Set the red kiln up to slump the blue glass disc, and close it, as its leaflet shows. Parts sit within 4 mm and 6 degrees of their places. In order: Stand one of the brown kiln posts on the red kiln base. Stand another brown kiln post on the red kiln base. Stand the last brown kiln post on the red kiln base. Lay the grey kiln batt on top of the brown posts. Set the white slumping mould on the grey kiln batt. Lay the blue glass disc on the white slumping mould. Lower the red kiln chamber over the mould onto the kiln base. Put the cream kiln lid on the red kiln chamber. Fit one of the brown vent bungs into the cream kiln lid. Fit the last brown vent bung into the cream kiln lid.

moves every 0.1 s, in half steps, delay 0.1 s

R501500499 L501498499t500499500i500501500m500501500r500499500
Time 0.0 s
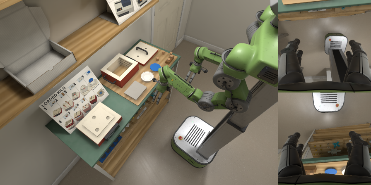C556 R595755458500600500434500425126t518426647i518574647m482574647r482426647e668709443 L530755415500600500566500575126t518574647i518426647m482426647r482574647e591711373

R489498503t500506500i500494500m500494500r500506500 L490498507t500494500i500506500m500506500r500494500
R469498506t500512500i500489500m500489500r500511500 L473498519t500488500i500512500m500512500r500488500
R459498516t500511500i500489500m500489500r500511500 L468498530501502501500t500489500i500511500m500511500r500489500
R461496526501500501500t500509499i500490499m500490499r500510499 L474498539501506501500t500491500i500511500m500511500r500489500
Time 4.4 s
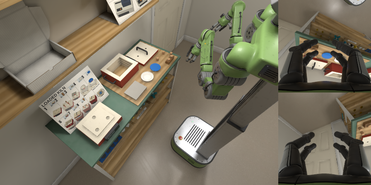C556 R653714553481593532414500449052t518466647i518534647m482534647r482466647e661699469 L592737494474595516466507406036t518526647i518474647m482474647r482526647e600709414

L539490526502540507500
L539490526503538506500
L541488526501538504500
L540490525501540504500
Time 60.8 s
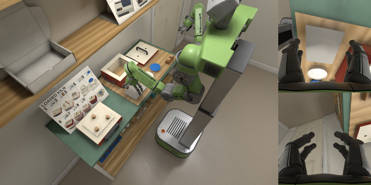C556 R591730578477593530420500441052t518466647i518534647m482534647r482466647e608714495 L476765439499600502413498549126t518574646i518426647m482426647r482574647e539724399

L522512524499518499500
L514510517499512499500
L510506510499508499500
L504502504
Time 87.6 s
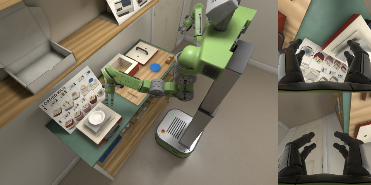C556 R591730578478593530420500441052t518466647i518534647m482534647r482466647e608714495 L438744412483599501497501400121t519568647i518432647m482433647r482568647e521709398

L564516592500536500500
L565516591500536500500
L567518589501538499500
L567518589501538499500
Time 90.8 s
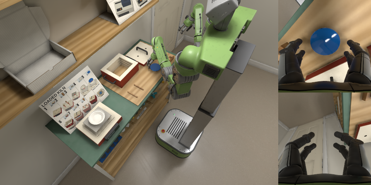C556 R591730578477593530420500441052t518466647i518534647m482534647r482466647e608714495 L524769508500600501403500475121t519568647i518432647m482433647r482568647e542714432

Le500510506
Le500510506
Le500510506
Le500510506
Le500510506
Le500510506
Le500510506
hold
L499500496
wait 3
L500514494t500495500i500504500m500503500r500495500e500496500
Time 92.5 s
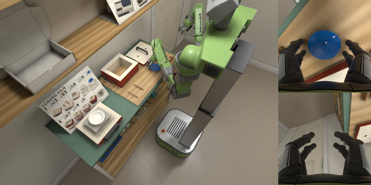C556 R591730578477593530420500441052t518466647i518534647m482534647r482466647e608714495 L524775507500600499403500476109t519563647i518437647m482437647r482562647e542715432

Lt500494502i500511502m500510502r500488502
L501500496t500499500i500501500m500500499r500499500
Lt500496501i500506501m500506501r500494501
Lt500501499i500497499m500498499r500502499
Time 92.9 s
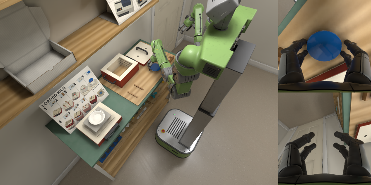C556 R591730578477593530420500441052t518466647i518534647m482534647r482466647e608714495 L524776507500600500403500475101t519560648i518442648m482442648r482556648e542715432

Lt500495499i500504499m500504499r500495499
Lt500490499i500508499m500509499r500493499
Lt500490499i500509499r500497499
Lt500498500i500503500m500504500
L500498497t500503500i500502500m500503500r500496500
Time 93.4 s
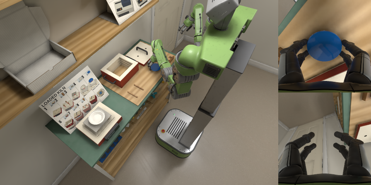C556 R591730578477593530420500441052t518466647i518534647m482534647r482466647e608714495 L524776507500600500403500475090t519554647i518448647m482447647r482553646e542715432

Lt500496501i500510501m500511501r500486501
Lt500489501i500519500m500520500r500478500
Lt500487500i500522499m500523499r500476499
Lr500476499
L500494497
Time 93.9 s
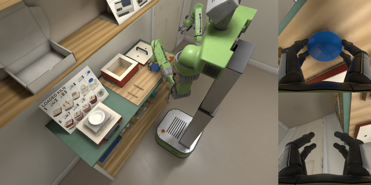C556 R591730578477593530420500441052t518466647i518534647m482534647r482466647e608714495 L524776507500600500403500475085t519551647i518450647m482450647r482552647e542716432

L499478496
L494458492500498500500
L478442482500496500500
L463434470500492500500
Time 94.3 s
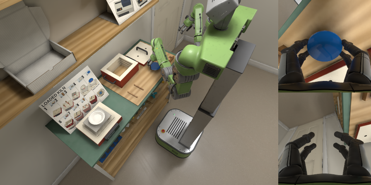C556 R591730578477593530420500441052t518466647i518534647m482534647r482466647e608714495 L522768505500600500403500474085t519551647i518450647m482450647r482552647e541713431

L445432456500486500500t500489500i500519499m500520499r500477499
L433434446500482500500
L424440441499480499500
L421448438499478499500t499490500i500518499m500519499r500478499e476480476
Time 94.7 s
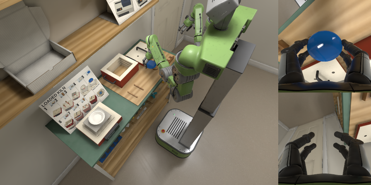C556 R591730578477593530420500441052t518466647i518534647m482534647r482466647e608714495 L509755496500600501407500463085t519551647i518450647m482450647r482552647e538707425

L417456434497474500500i500517499m500518499r500479499e474490478
L414462434499472501500e474498481
L411470434499472501500e470496482
L410478432500470500500t500491500e470492482
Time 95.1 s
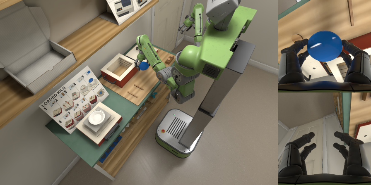C556 R591730578477593530420500441052t518466647i518534647m482534647r482466647e608714495 L489747481500600501417500444085t518552647i518450647m482450647r482552647e532706420

L410486429499468499500e469490484
L411490428497466500500e466494484
L414494425499466501500i500516500m500517500r500480500
L417494422499466501500
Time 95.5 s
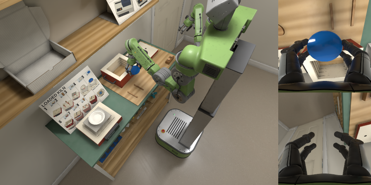C556 R591730578477593530420500441052t518466647i518534647m482534647r482466647e608714495 L473745468501600500431501428085t519552647i518451647m482450647r482552647e526705416

L422494419499464501500
L426492415499464501500r500479499
L429492412500464503500
L431492411500462503500
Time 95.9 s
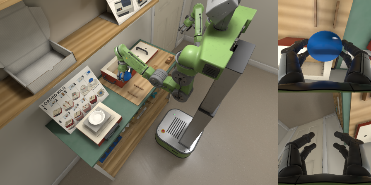C556 R591730578477593530420500441052t518466647i518534647m482534647r482466647e608714495 L457744451501600500452500412085t519552647i518450647m482450647r482552647e519703411

L435492409499462501500
L436492408499464501500
L439492405499464501500
L442490405500464500500
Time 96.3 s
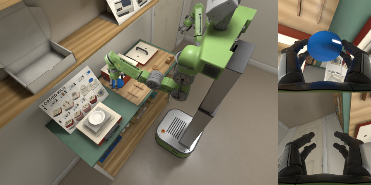C556 R591730578477593530420500441052t518466647i518534647m482534647r482466647e608714495 L443743432501600500477500403085t519552647i518450647m482450647r482552647e513700406

L443490406500466500500
L445490405499468501500
L445490402499470501500
L447490402500470503500
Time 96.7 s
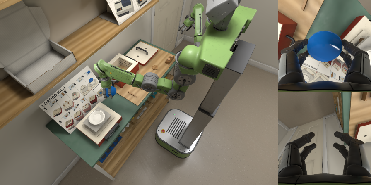C556 R591730578477593530420500441052t518466647i518534647m482534647r482466647e608714495 L431742412501600500501500400085t519552647i518450647m482450647r482552647e504697399

L449490400500472503500
L452492400499474501500
Re499498501 L453492399499476501500e457492461
L457494400499478501500
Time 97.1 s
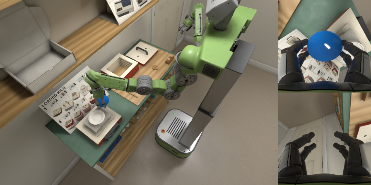C556 R591730578477593530420500441052t518466647i518534647m482534647r482466647e608714495 L420740391501600501520500402085t519552647i518450647m482450647r482552647e495694391

L466496409497482503500
L475496420499486504500
L486500437500490503500
L495500453499494501500
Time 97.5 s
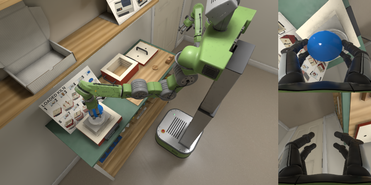C556 R590730578477593530420500441052t518466647i518534647m482534647r482466647e608714495 L414740373501600501531500405085t519552647i518450647m482450647r482552647e489692383

L501502470499496501500
L504502482
L503500491
L503498497499500501500
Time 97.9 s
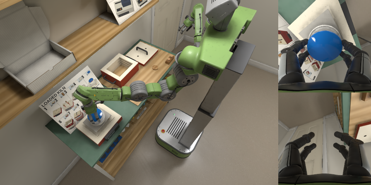C556 R590730578477593530420500441052t518466647i518534647m482534647r482466647e608714495 L414741369501600500533500406085t519552647i518450647m482450647r482552647e489692381

hold
hold
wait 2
L504498501
L506496503
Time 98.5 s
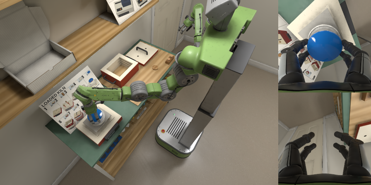C556 R590730578478593530420500441052t518466647i518534647m482534647r482466647e608714495 L414741369500600500533500406085t519552647i518450647m482450647r482552647e489693381

L506496503
hold
hold
hold
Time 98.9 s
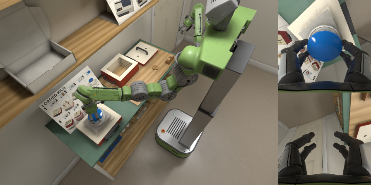C556 R590730578478593530420500441052t518466647i518534647m482534647r482466647e608714495 L415741369500600500533500406085t519552647i518450647m482450647r482552647e490693381

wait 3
L501510501499500496500
L501522501497500492500
L501526501
L501520501
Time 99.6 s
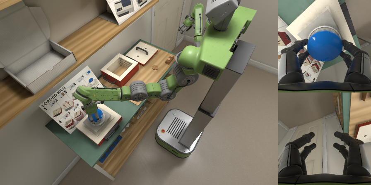C556 R591730578477593530420500441052t518466647i518534647m482534647r482466647e608714495 L415744369504600499533497406085t519552647i518450647m482450647r482552647e488693381

L503512500
hold
hold
hold
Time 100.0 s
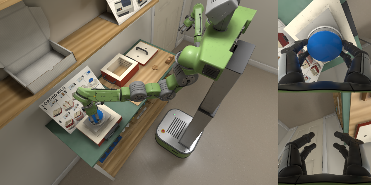C556 R591730578477593530420500441052t518466647i518534647m482534647r482466647e608714495 L414746369504600499533498406085t519552647i518450647m482450647r482552647e488694381

L503502500t500493500i500513500m500513500r500484500
Lt500498500i500504500m500505500r500494500
Lt500501500i500499500m500499500r500501500
Lt500501500i500499500m500499500r500501500
Lt500501500i500498500m500498500r500501500
Lt500502500i500497500m500498500r500501500
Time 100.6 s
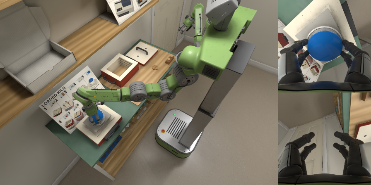C556 R591730578477593530420500441052t518466647i518534647m482534647r482466647e608714495 L415746369504600499533498406089t519554647i518449646m482448647r482555646e488694381

Lt500505500i500493500m500494500r500505500
Lt500506500i500490500m500492500r500506500
Lt500504500i500493500m500493500r500504500
Lt500501500i500497500r500501500
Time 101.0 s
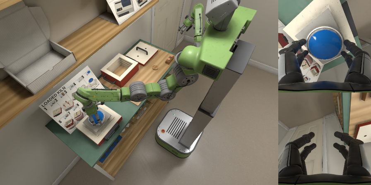C556 R590730578478593530420500441052t518466647i518534647m482534647r482466647e608714495 L414747369504600499533497406103t519560647i518440647m482440647r482560646e488694381

Lm500499500
Lm500501500
R503500503 L503494500
R500500520 L503480503
R499500538 L504466507
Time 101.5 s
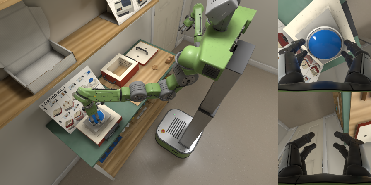C556 R590730579477593530420500441052t518466647i518534647m482534647r482466647e608714496 L415745369504600499533497406103t519560647i518440647m482440647r482560646e488693382

R492500540 L510466524500504500500
R484502531 L519474544501506501500
R465506513500498500500 L527484565500508503500
R446508495500496500500e482510505 L534490580499510504500
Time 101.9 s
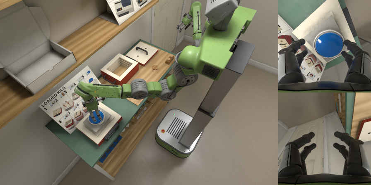C556 R586730586477593529420500440052t518466647i518534647m482534647r482466647e607713502 L417740378502600498530498404103t519560647i518440647m482440647r482560646e492692385

R426510482499494499500e474514498 L537496594499514504500
R409512473499494499500 L539500601500518503500
R400514468499492499500 L540502605501520504500
R398516465497490497500 L541504607500522506500
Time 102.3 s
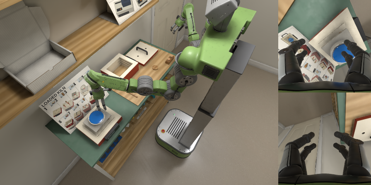C556 R565734580478594527423500436052t518466647i518534647m482534647r482466647e601715500 L426740401497600497516498401103t519560647i518440647m482440647r482560646e501696395

R397516462496488499500 L543504605500524506500
R397516462496488499500 L543502605502524507500
R399516461496488499500 L540504605502524507500
R399514461497488497500 L540504605502526507500
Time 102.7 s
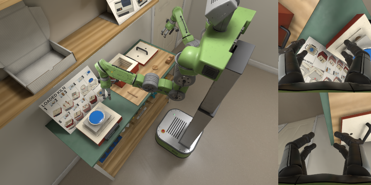C556 R543737572478595523429500430052t518466647i518534647m482534647r482466647e593715500 L434741423491600498499498400103t519560647i518440647m482440647r482560646e509700402

R397516459497488497500 L540504605503526506500
R396516461497488500500 L541506604503526506500
R399516461497488500500 L540506603504526507500
R399514461497488497500 L540504603504526507500
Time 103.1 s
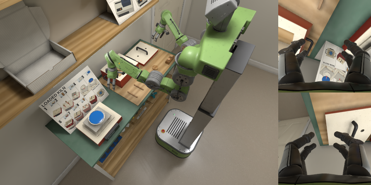C556 R524741565478596519434500425052t518466647i518534647m482534647r482466647e584714500 L440742443487599501482498402103t519560647i518440647m482440647r482560646e515702409

R399512458497488497500 L540504603504526507500
R400512459497490500500 L540504603504526507500
R412514462499492501500 L540504603504526507500
R423512465500494500500 L541504604504524507500
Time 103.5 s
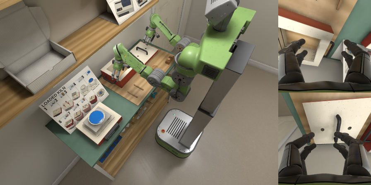C556 R504744556479597516440500420052t518466647i518534647m482534647r482466647e573711501 L448743465482598506464499407103t519560647i518440647m482440647r482560646e518704417

R440508470500496500500 L540504603504522507500
R459504477 L540502603504522504500
R480502486 L540504603504520504500
L539504601504518504500
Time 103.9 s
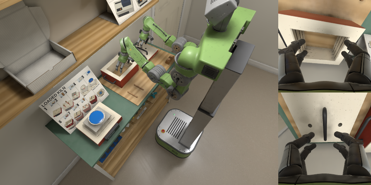C556 R494745551480597515441500419052t518466647i518534647m482534647r482466647e567709500 L456744487480597510450499413103t519560647i518440647m482440647r482560646e520704426

L536504593504516504500
L531504580503512503500
L522504560503508503500
L515502542
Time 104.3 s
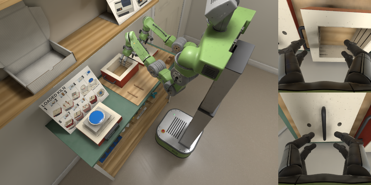C556 R494745552479597515441500419052t518466647i518534647m482534647r482466647e567709500 L462745505479597513443499418103t519560647i518440647m482440647r482560646e520702435

L507500521503502500500
hold
hold
hold
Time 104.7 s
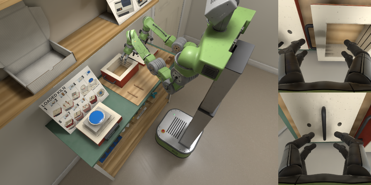C556 R494745551479597515441500419052t518466647i518534647m482534647r482466647e567710500 L463746508479597514442499419103t519560647i518440647m482440647r482560646e520701437

hold
hold
L500500497
L499500496
hold
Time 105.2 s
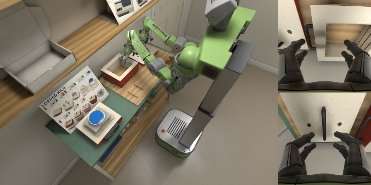C556 R494746552479597515441500419052t518466647i518534647m482534647r482466647e567709500 L462746508479597514442500419103t519560647i518440647m482440647r482560646e520702437

hold
hold
B500503500
B500512500
B500526500
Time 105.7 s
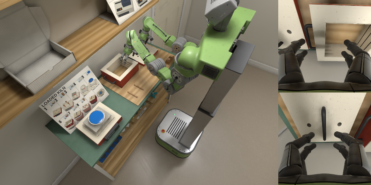C556 R494746551479597515441500419052t518466647i518534647m482534647r482466647e566709499 L462746507479597514442499419103t519560647i518440647m482440647r482560646e518702435

B500539500
B500549500
B500556500
B500559500
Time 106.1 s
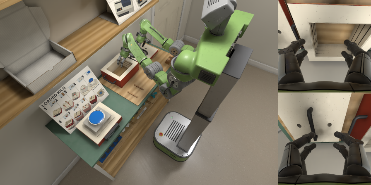C556 R484745537479597515441500419052t518466647i518534647m482534647r482466647e555709483 L452746493479597514442499419103t519560647i518440647m482440647r482560646e507702419

B500559500
B500554500
B500547500
B500536500
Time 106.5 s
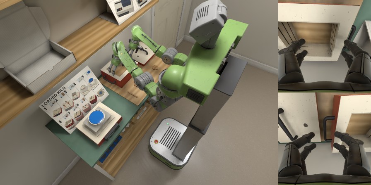C556 R469745517479597516441500419052t518466647i518534647m482534647r482466647e542709465 L438746473479597515442500419103t519560647i518440647m482440647r482560646e494702401

B500524500
hold
hold
hold
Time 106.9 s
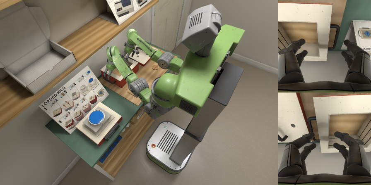C556 R464745510479597516441501419052t518466647i518534647m482534647r482466647e539710460 L433746466479597515442500419103t519560647i518440647m482440647r482560646e491702396

hold
hold
hold
hold
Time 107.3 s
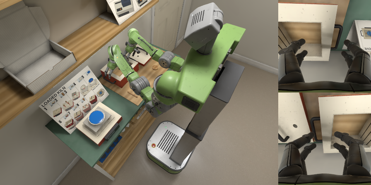C556 R465746512479597515441500419052t518466647i518534647m482534647r482466647e539709460 L434746468479597514442499419103t519560647i518440647m482440647r482560646e491702396

hold
hold
hold
hold
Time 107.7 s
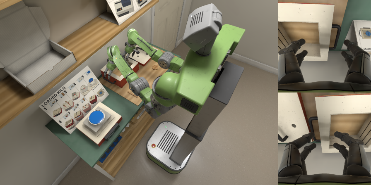C556 R465745511479597515441500419052t518466647i518534647m482534647r482466647e539709460 L433746467479597515442500419103t519560647i518440647m482440647r482560646e491702396

hold
hold
hold
hold
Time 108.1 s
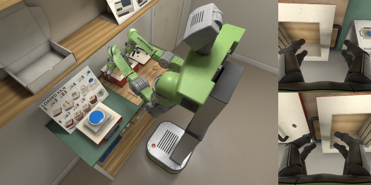C556 R465745511479597515441500419052t518466647i518534647m482534647r482466647e539709460 L434746467479597514442500419103t519560647i518440647m482440647r482560646e491702396

hold
hold
hold
hold
R497502500e497490500 L497502500t500495500i500505500m500505500r500494500e496490504
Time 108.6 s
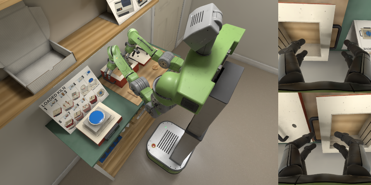C556 R465745511479597515441500419052t518466647i518534647m482534647r482466647e539709460 L434746467479597514442500419103t519560647i518440647m482440647r482560646e491702396

R493506502e493492504 L492506503t500489500i500511500m500511500r500488500e496488504
R489508503e493494504 L489508506t500489500i500512500m500512500r500488500e490496507
R487514504e493498504 L489512506i500512500m500512500r500488500e489504509
R486510506 L489510506501500501500t500496500i500512500m500512500r500488500
